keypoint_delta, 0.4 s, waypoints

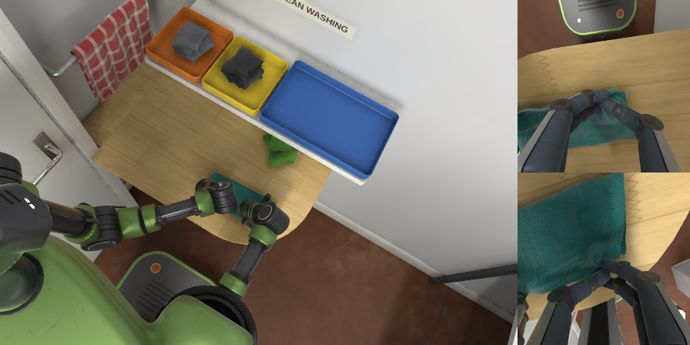R 108 1244 303, 3 100 1, 78 -1 -63, 0, tips 0 0 139, 12 8 145, -12 1 143. L -33 1243 366, 2 100 2, -73 0 68, 0, tips 0 4 140, 12 -1 142, -12 -10 145. Base. Camera 1284, 11 93 36, 99 -11 0

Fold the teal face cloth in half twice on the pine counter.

R509486513501499507501500506t500516491i500480489m500486492 L508486511503499510502500510t500482490i500512493m500519491 B500500500
